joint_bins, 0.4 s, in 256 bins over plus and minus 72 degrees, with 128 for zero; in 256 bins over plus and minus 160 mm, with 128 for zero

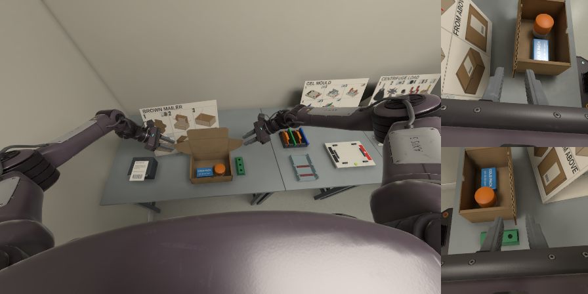R joints 83 42 -128 71 -13 43 -130, 548 -173 197, 1 72 -69, 100 -2 0, 32. L joints 62 44 -83 57 -58 35 -167, 551 209 196, 1 -72 -70, -100 -1 0, 30. Torso joints 914. Base. Camera 126 -6 830, 53 -4 -85, -8 -100 0

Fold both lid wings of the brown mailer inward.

122 120 130 121 130 127 129 73 129 123 118 127 139 130 135 70 127 128 128 128
